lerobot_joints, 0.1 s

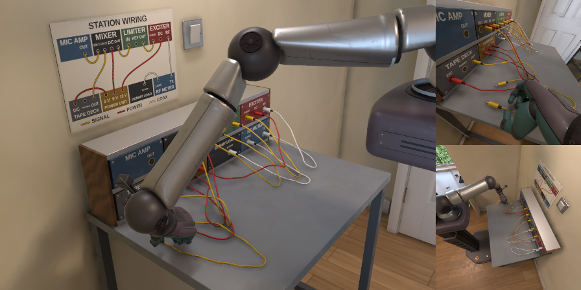R joints -32 96 39 55 92 -83 12, 515 313 27, 45 -2 -89, -5 -100 0, 6, tips 17 32 107, 18 62 108, 6 43 74, -10 40 66, -21 39 60. Torso joints 849. Base. Camera -76 785 594, 61 -68 -41, -76 -65 -3
{"j1.pos": -31.7, "j2.pos": 95.8, "j3.pos": 38.9, "j4.pos": 55.0, "j5.pos": 92.5, "j6.pos": -83.4, "j7.pos": 11.9, "grip.pos": 6, "thumb_x.pos": 17.4, "thumb_y.pos": 31.7, "thumb_z.pos": 106.6, "index_x.pos": 17.8, "index_y.pos": 62.2, "index_z.pos": 108.1, "middle_x.pos": 6.0, "middle_y.pos": 43.5, "middle_z.pos": 73.7, "ring_x.pos": -9.6, "ring_y.pos": 40.2, "ring_z.pos": 65.9, "little_x.pos": -21.3, "little_y.pos": 39.4, "little_z.pos": 59.8, "t1.pos": 849.3, "forward.pos": 0.0, "left.pos": 0.0, "turn_left.pos": 0.0}

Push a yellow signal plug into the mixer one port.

{"j1.pos": -31.7, "j2.pos": 96.1, "j3.pos": 38.6, "j4.pos": 54.5, "j5.pos": 92.1, "j6.pos": -83.1, "j7.pos": 11.7, "grip.pos": 7, "thumb_x.pos": 17.4, "thumb_y.pos": 31.6, "thumb_z.pos": 106.6, "index_x.pos": 17.4, "index_y.pos": 62.4, "index_z.pos": 107.7, "middle_x.pos": 6.0, "middle_y.pos": 43.0, "middle_z.pos": 73.4, "ring_x.pos": -9.6, "ring_y.pos": 40.3, "ring_z.pos": 65.8, "little_x.pos": -21.1, "little_y.pos": 39.4, "little_z.pos": 59.9, "t1.pos": 849.3, "forward.pos": 0.2, "left.pos": 0.0, "turn_left.pos": 0.0}
